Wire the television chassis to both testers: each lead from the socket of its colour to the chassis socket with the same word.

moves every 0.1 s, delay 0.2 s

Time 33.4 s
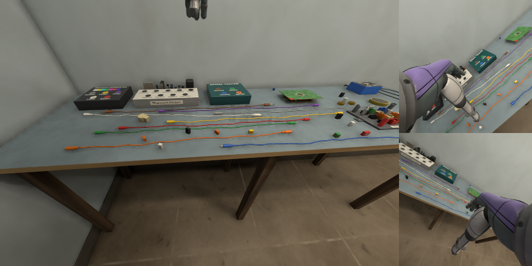C540 R590503270500600500512500599096t515488623i521606624m504606625r487607622e619504200 L501496335500600500488500401096t515512623i521394624m504394625r487393622e440491290 E506540

hold
R500498500 L500498500
R500494499e499494498 L500494499e503500503
R500488499e499487496 L500487498e506497504
R500483499e499481494 L500482499e506492503
R500479499e498476494 L500478500e507487501
R500474499501500500500e497472493 L500474500501500500500e508484500
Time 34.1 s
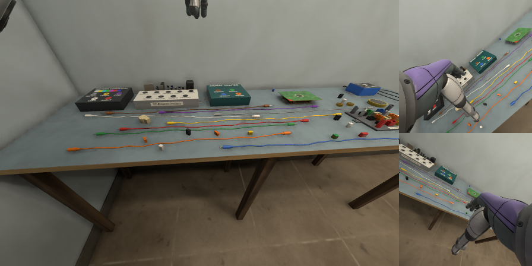C540 R590502270500600500512500599096t515488623i521606624m504606625r487607622e619504200 L501496336500600500488500401096t515512623i521394624m504394625r487393622e442493291 E506540

R500471500e496470494 L500472500e509482499
R500475500e496472495 L500475500e507481498
R500478500e497475496 L500478500e506482498
R500480500e498477496 L500480500e504483499
R500479500e498477497 L500480500e505483499
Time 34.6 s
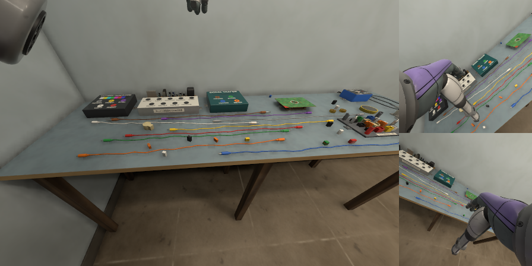C540 R591500273500600501512499599096t515488623i521606624m504606625r487607622e618501200 L501493338500600501488501401096t515512623i521394624m504394625r487393622e446496294 E506540

R500479500e498477497 L500479500e505482498
R500480500e498478497 L500480500e504483498
R500481500e498478497 L500480500e504483498
R500481500e499479497 L500481500e504483498
R500479500e498476496 L500478500e505482498
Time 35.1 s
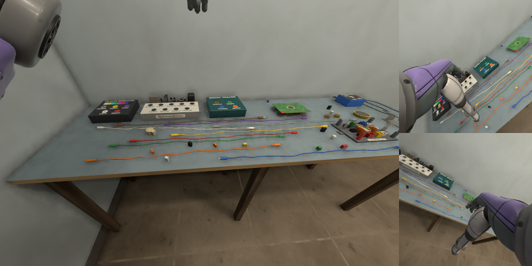C540 R591500275500600501512499599096t515488623i521606624m504606625r487607622e617499200 L501493340500600501488501401096t515512623i521394624m504394625r487393622e448497295 E506540

R500478500e498475496 L500478500e505481498
R500478500e498475496 L500478499e504480498
R500478500e498475496 L500478500e504480497
R500477500e498475496 L500477500e504480497
R500479500e499476496 L500479500e504481498
